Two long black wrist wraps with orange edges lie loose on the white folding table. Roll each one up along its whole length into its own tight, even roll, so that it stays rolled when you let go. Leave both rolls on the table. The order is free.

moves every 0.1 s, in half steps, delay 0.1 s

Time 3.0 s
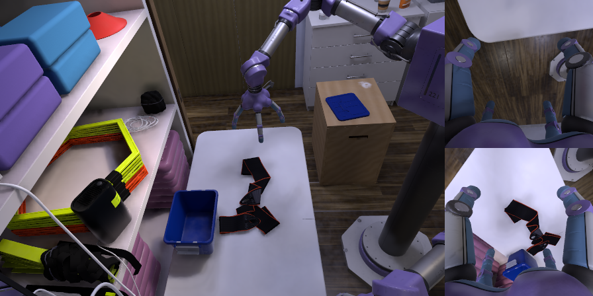C544 R508715516500600500503500400195t500390679i609500679m500609679r391500679 L566743311500600500445500584195t500610679i610500679m500390679r390500679

hold
Ri503500499r497500499
Ri513500494r487500494
Ri523500489r477500489
Ri526500486r474500486
Ri522500486r478500486
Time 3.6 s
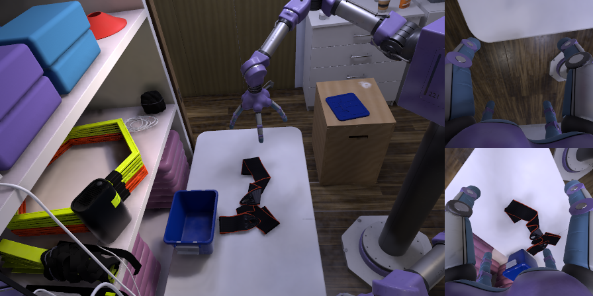C544 R508715516500600500503500400195t500390679i626500672m500609679r374500672 L566743311500600500446500584195t500610679i610500679m500390679r390500679

Ri515500488r485500488
hold
Ri505500496r495500496
hold
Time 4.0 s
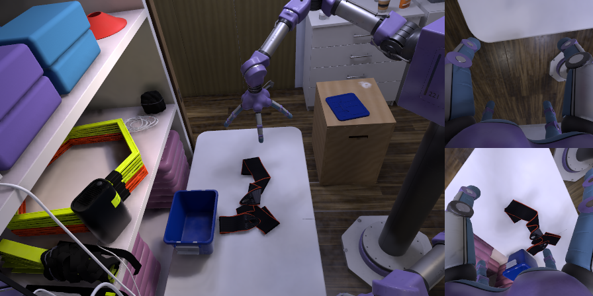C544 R508715516500600500503500400195t500390679i644500659m500609679r356500659 L566743311500600500446500584195t500610679i610500679m500390679r390500679

Li503500499r497500499
Li513500495r487500495
Li523500489r477500489
Li529500483r471500483
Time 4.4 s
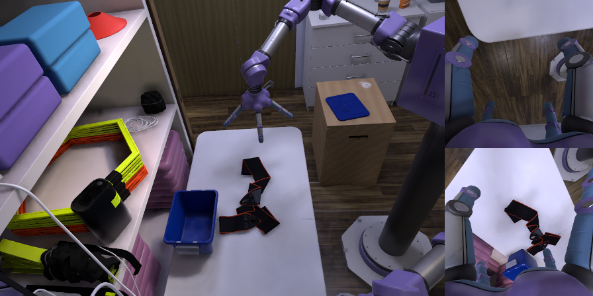C544 R508715516500600500503500400195t500390679i646500657m500609679r354500657 L566743311500600500446500584195t500610679i617500676m500390679r383500676

Li523500484r477500484
hold
Li507500494r493500494
hold
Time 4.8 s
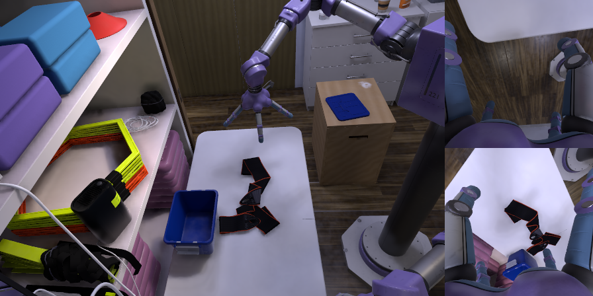C544 R508715516500600500503500400195t500390679i646500658m500609679r354500658 L566743311500600500446500584195t500610679i644500660m500390679r356500660

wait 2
R500502498498500500500
R502504494496500500500
R503506490494498500500
R503508486492498499500
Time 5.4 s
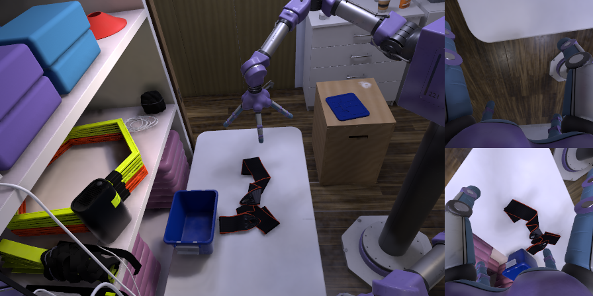C544 R508715515500600499503499400195t500390679i646500658m500609679r354500658 L566743311500600500446500584195t500610679i646500657m500390679r354500657

R503510482488498499500
R502512478486498501500
R506514473484498501500
R506514469482498501500
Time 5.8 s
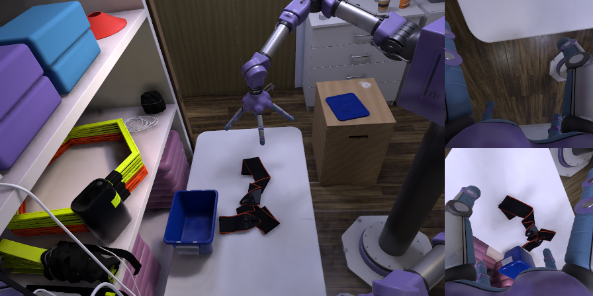C544 R509717511500600491505491401195t500390679i646500658m500609679r354500658 L566743311500600500446500584195t500610679i646500657m500390679r354500657

R505514463478498502500
R505514459476498502500
R505512456474498502500
R504512454472498502500
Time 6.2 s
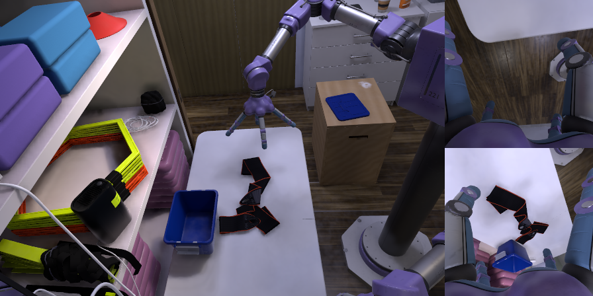C544 R510720503499597476507476403195t500390679i646500658m500609679r354500658 L566743312500600500446500584195t500610679i646500657m500390679r354500657

R504508452468498505500
R502506448466500505500
R500504444466502507500
R497500442466504507500
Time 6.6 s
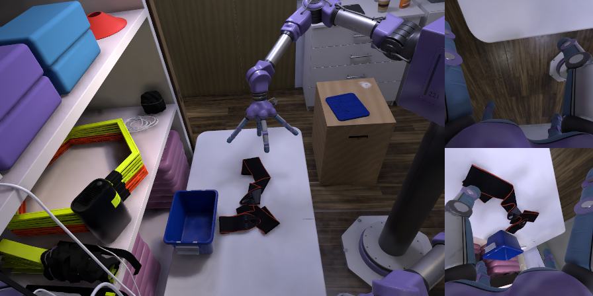C544 R511722493498591458509459409195t500390679i646500658m500609679r354500658 L566743311500600500446500584195t500610679i646500657m500390679r354500657

R495494442462506507500
R494492444463506509500
R492488444463508511500
R488482445461512511500
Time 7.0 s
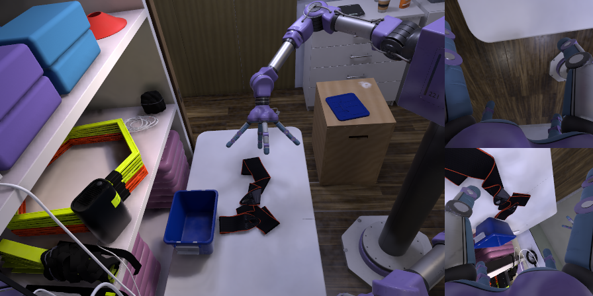C544 R510721481492577437509438422195t500390679i646500658m500609679r354500658 L566743311500600500446500584195t500610679i646500657m500390679r354500657

R484480449461514509500
R482478455463516509500
R479474458463520511500
R475472464463522511500
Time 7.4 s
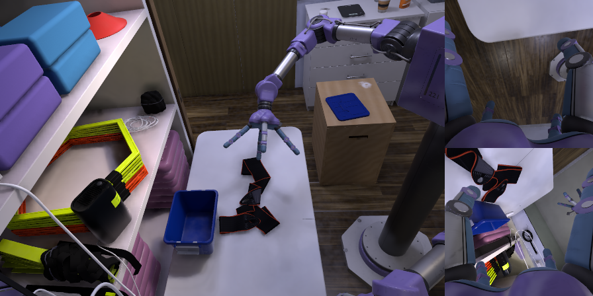C544 R507716469481557420508420441195t500390679i646500658m500609679r354500658 L566743311500600500446500584195t500610679i646500657m500390679r354500657

R474472470465524509500
R472474478466526507500
R473476484466528507500
R471480490468530507500
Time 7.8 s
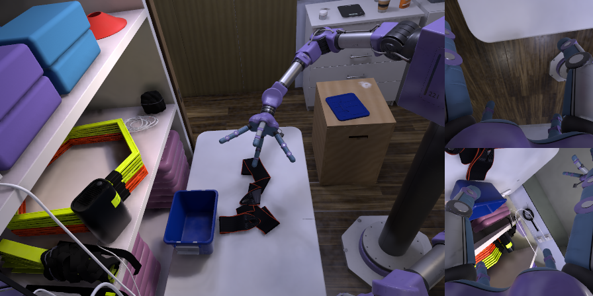C544 R500708461462530413506407465195t500390679i646500658m500609679r354500658 L566743311500600500446500584195t500610679i646500657m500390679r354500657

R470484496472532502500
R472488502474532500500
R474494506476534498500
R475502510478534496500
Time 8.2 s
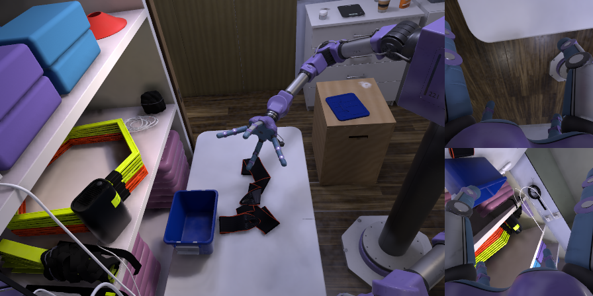C544 R494704460443512419502401484195t500390679i646500658m500609679r354500658 L566743311500600500446500584195t500610679i646500657m500390679r354500657

R477508512479534494500
R481514514481534491500
R487520513485532489500
R491526513487530487500
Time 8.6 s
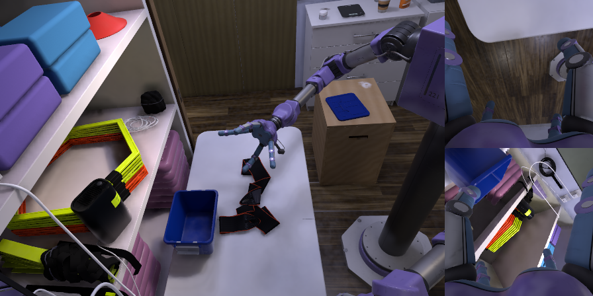C544 R488705464425503434496400500195t500390679i646500658m500609679r354500658 L566743311500600500446500584195t500610679i646500657m500390679r354500657

R493530511489528485500
R497530508493528485500
R499528508497528484500
R500528506501526486500
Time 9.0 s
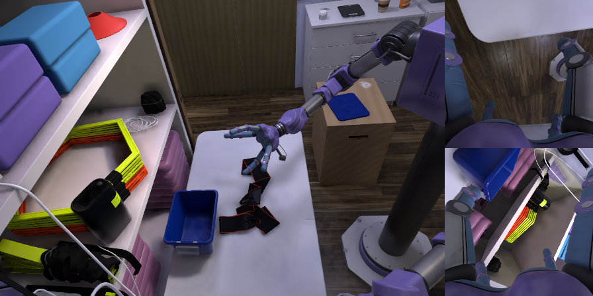C544 R486711467413507451487401510195t500390679i646500658m500609679r354500658 L566743311500600500446500584195t500610679i646500657m500390679r354500657

R502526502505522486500
R504524498509520485500
R508522495511518485500
R511522491513514485500
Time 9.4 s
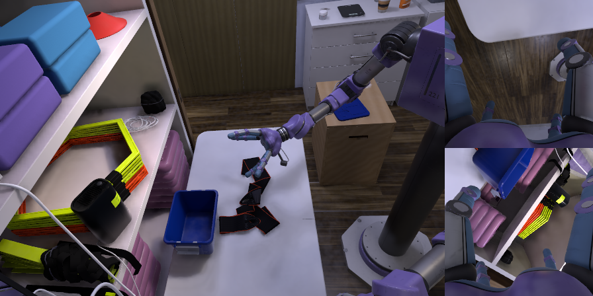C544 R486717468407518467478403510195t500390679i646500658m500609679r354500658 L566743311500600500446500584195t500610679i646500657m500390679r354500657

R515522487513510483500
R517520485511508483500
R519518482511506483500
R523518480511504483500
